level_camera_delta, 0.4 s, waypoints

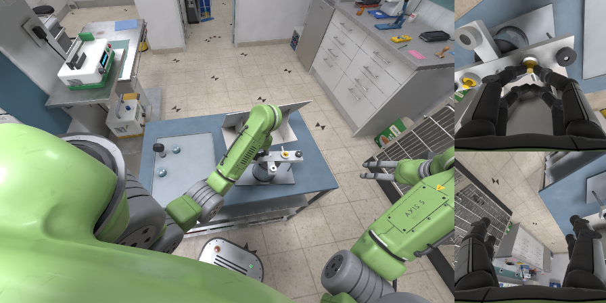R 503 485 215, 30 90 32, -90 15 42, 126, tips 18 -74 147, 18 74 147, -18 74 147, -18 -74 147. L 124 621 407, 5 98 20, -96 -1 29, 7, tips 18 11 146, 18 -12 146, -18 -6 145, -18 6 145. Base. Head 23 57. Camera 825, 0 84 54, 100 0 0

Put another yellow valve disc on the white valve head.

R500500500500500500500t500500500r500500500 L500500500500500500506t500503500i500497500m500498500r500502500 B500500500 E500500
